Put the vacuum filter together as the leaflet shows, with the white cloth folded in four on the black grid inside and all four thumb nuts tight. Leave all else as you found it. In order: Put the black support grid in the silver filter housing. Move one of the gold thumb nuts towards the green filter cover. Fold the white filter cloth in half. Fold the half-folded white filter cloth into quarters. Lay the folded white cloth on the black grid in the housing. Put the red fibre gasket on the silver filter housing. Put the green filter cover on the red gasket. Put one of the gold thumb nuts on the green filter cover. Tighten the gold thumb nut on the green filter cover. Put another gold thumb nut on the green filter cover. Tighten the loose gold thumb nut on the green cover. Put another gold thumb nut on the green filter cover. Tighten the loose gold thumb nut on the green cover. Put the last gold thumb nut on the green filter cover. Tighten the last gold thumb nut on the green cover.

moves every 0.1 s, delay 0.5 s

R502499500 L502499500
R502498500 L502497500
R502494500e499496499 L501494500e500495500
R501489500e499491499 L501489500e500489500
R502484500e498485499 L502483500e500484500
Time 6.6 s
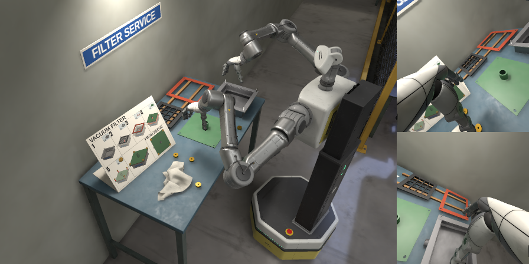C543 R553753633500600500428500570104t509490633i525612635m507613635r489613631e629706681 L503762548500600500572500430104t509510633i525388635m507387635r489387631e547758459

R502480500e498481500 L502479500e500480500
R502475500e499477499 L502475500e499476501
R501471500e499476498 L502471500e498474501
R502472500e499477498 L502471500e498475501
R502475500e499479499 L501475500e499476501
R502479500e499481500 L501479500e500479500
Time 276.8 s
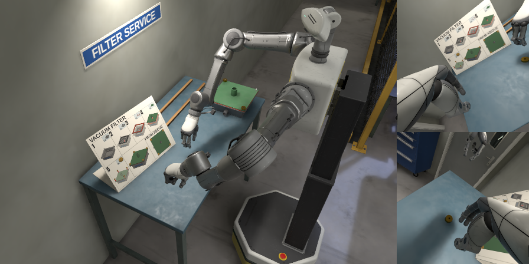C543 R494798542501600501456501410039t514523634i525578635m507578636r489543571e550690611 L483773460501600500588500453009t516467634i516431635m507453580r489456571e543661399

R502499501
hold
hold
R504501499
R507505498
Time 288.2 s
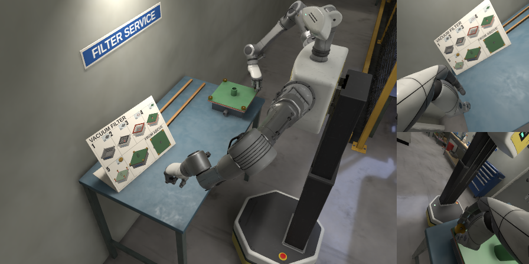C543 R595791662501600500500500400018t516533634i526569635m507566635r489547560e651679681 L483773460500600500588500453009t516467634i516431635m507453580r489456571e542661399

R502500500500526501500t498526491
R501500500500523501500t498526490
R502500499500522500500t498526491
R502500499500522500500t498526490
R502500499501524500500t498526491
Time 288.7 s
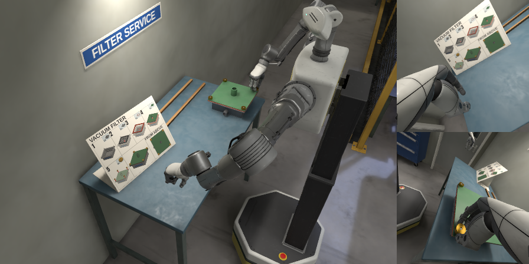C543 R595791663501600500422500437018t516533634i526569635m507565635r489547560e669676677 L483773460500600500588500453009t516467634i516431635m507453580r489456571e542661399

R502500499501527500500t498526491e527522490
R502500499500529500500t498526491
R501500499500531501500t498526491
R501500499500540501500t498526491
R502500499501551500500t498526490
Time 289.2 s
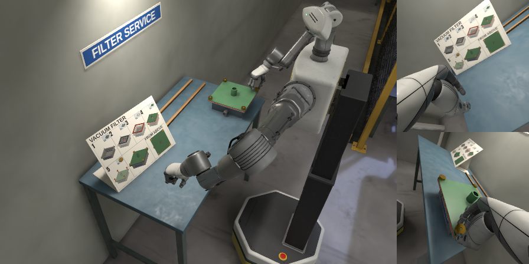C543 R596791663500600499403500478018t516533634i526568635m507566635r489547560e683682673 L483773460501600500588500453009t516467634i516431635m507453580r489456571e542661399

R502500499501558500500t498526490
R501500499500560500500t498526490
R501500499500560500500t498526490
R500500499501559499500t498526490e469580483
R500500499501560499500t498526490e457572485
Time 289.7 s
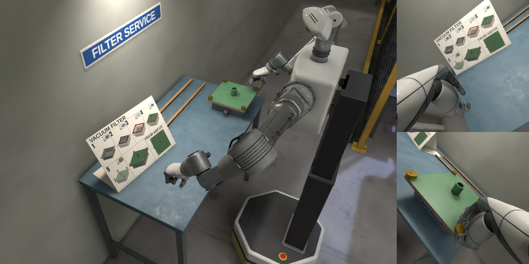C543 R596791663500600500404500527018t516532634i526568635m507566635r489547560e691691669 L483773460500600500588500453009t516467634i516431635m507453580r489456571e542661399

R499500498500558499500t498527490e450559487
R498500498500549499500t498527490e445509516
R499500499500539498500t498522493i498488496m500494498e445466538
R500499501501523498500t499507498i499494499m500496499e463462533
R501499502500510498500t500499500i500499500m500499500
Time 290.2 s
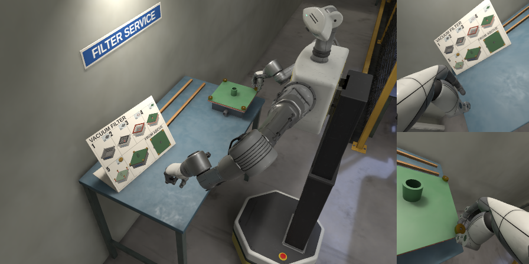C543 R596791662499600499484501599018t516532634i526568635m507565635r489547560e684731660 L483773460500600500588500453009t516467634i516431635m507453580r489456571e542661399

Rt500499500
R501500501499501500500t500499500i500501500m500500499
Rm500501500
Rt500498500i500503500m500503500
Rt500498500m500503500
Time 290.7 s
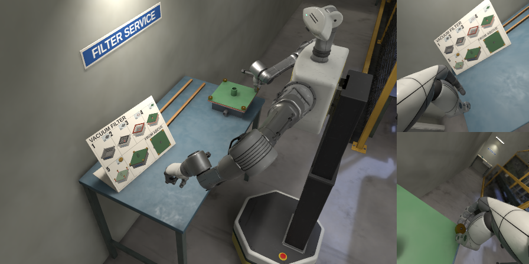C543 R596791662499600501547500588019t516532634i526569635m507567635r489547560e665727668 L483773460500600500588500453009t516467634i516431635m507453580r489456571e542661399

Rt500498499m500503499
Ri500500499
R502499500500499500500t500499500i499500500m500502500r500499502
R501495500500496500500t499497501i499504500m500505501r500498505
R500491500500492500500m500505501r500499506
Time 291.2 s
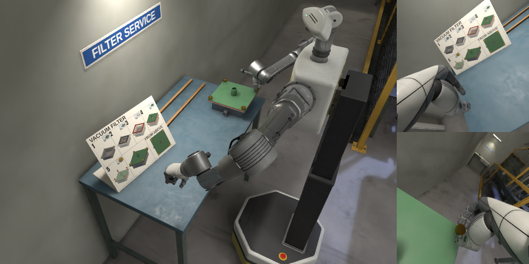C543 R596791662500600500549500587025t515529634i526571635m507569635r489547560e664727669 L483773460501600500588500453009t516467634i516431635m507453580r489456571e543661399

R499489500500483500500r500499506
R500489500500472500500r500499505
R502493500500457501500r500498504e524457509
R503497500500446501500r500499503e534444508
R503499500500440501500
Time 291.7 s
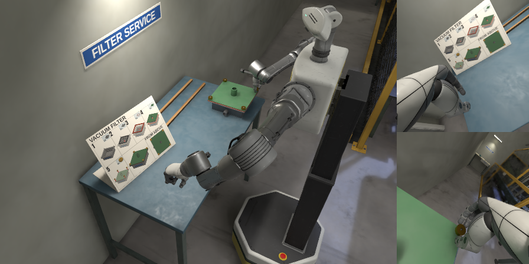C543 R596790662500600500546500589032t514526634i526574635m507574635r489545564e665725670 L483773460501600500588500453009t516467634i516431635m507453580r489456571e543661399

R502499500499438501500
R502499500499437501500
R502498500499437501500
R502499500499437501500
R503499501498438501500
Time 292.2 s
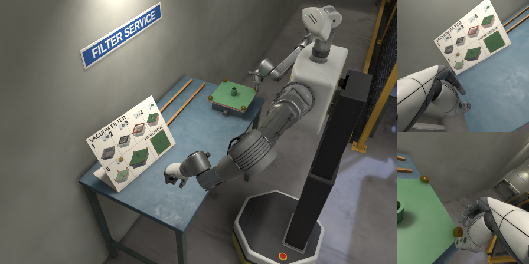C543 R596787662501600500491500600035t514524634i525576635m507576635r489543570e674709673 L483773460501600500588500453009t516467634i516431635m507453580r489456571e543661399

R502499501498438500500
R501499501498438500500e481492508
R499498502499438501500
R502500502499438499500
R501499501499438499500
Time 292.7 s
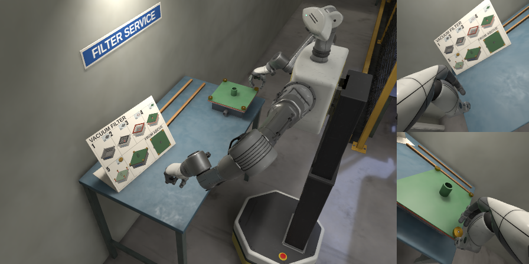C543 R596787662501600501407500537035t514524634i525576635m507576635r489544571e685682672 L483773460501600500588500453009t516467634i516431635m507453580r489456571e543661399

R501499501499438499500
R500499501499438498500
R499499500500438498500
R499499500500438498500
R499499499500438498500
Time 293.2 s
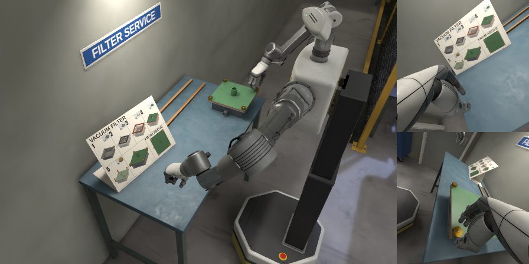C543 R596787662499600501432500426035t514524634i525576635m507576635r489544571e673682676 L483773460500600500588500453009t516467634i516431635m507453580r489456571e542661399

R499499499501438498500e453508503
R499499499501438499500
R499499499501438499500
R499501499501439499500t500502500i500499500m500498500
R499504499502447499500t500503500m500499500e472498499
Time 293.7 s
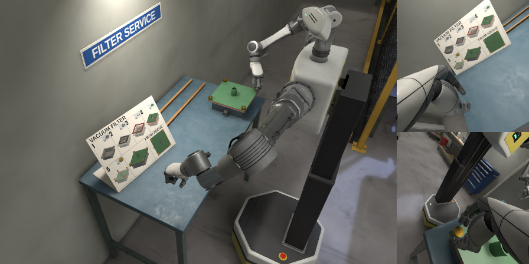C543 R596787663498600500524500403035t514524634i525576635m507576635r489544571e657690680 L483773460501600500588500453009t516467634i516431635m507453580r489456571e543661399

R500507499502459499500t501508499i500497500m500496499r500500499
R500508499501473499500t500501500i500501500m500499500r500500501
R500508500500484499500i500500501m500499500
R501506500500492499500t500501500i500497500m500497500
Rt501504500i500492500m500495500
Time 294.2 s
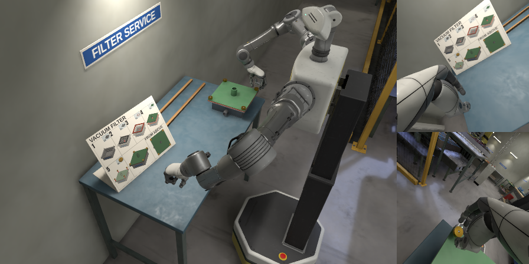C543 R596787662499600499597501476035t514525634i525576635m507576635r489544571e639692681 L483773460501600500588500453009t516467634i516431635m507453580r489456571e542661399

Rr500500499
Rt501503500i500495500m500495500
Ri500498499m500498499
Rt501514496i499493497m500494497r500500498
Rt502524492i498488496m499489495r500500497
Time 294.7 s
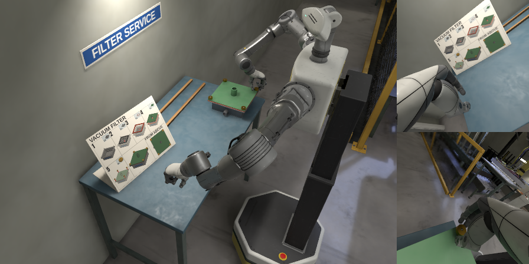C543 R596791662501600499597500522027t515529634i525573636m507572635r489544572e633692680 L483773460501600500588500453009t516467634i516431635m507453580r489456571e543661399

Rt503527490i498487496m499487495r500500497
Rt502526491i498486496r500500497
Rt502526491m500487495r500500497
Rt502526491r500500497
Rt502526490r500500497
R501500500500502501500t502526490r500501497
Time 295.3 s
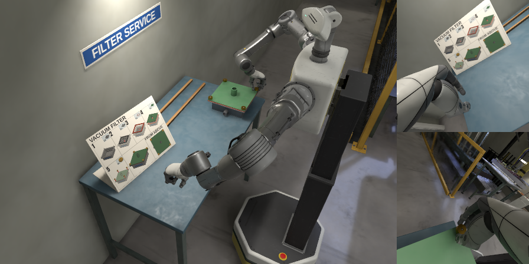C543 R595791662501600500597499522019t516533634i526568635m506569635r489544569e633692680 L483773460501600500588500453009t516467634i516431635m507453580r489456571e543661399

R501500500500512501500t502526490r500501497
R501500500500524500500t502526490
R501500501500539500500t502526490r500501498
R501500501500551500500t502526490
R501500501500557501500t502525490i497486495r499502499
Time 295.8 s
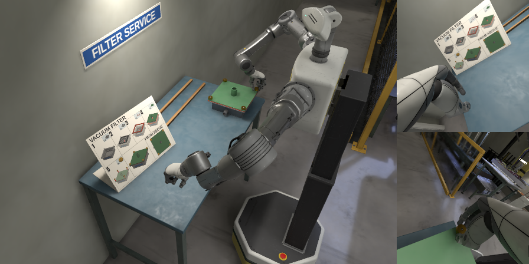C543 R595791662500600500598500521018t516533634i526567635m506568635r489544563e633692680 L483773460501600500588500453009t516467634i516431635m507453580r489456571e543661399

R502500501500559501500t502525490
R502500501500559501500t502525491e532498500
R502500501500559501500t502525491
R501500501500559501500t502525490
R502500501500559502500t502525490
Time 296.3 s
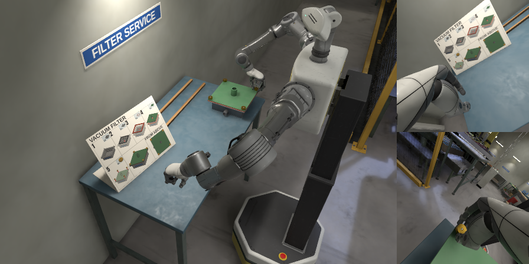C543 R595791662501600500592499462018t516534634i526568635m506569635r489546561e637695680 L483773460501600500588500453009t516467634i516431635m507453580r489456571e543661399

R502499501500559502500t502525490
R502499500500559502500t502525491
R501499500500559502500t502525491
R501499500501559501500t502525491
R501499500501559501500t502525491
